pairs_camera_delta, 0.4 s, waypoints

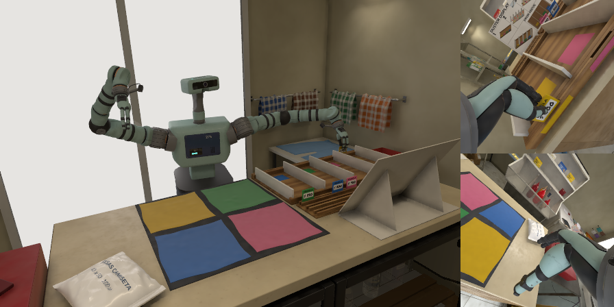R -396 -112 1195, 5 95 31, 24 29 -93, 81, tips 13 -10 103, 18 89 104, 3 90 105. L 634 -35 1745, 13 95 28, -30 -24 93, 1, tips 13 -31 105, 17 -45 105, 4 -44 106. Base. Camera 589, -5 -95 -31

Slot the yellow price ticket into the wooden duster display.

R: position x=+0 y=+0 z=+0 rotation rx=+0.0 ry=+0.0 rz=-0.1 | L: position x=+0 y=+0 z=+0 grip=+8 thumb thumb_x=+0 thumb_y=+5 thumb_z=+0 index index_x=+0 index_y=-6 index_z=+0 middle middle_x=+0 middle_y=-6 middle_z=+0
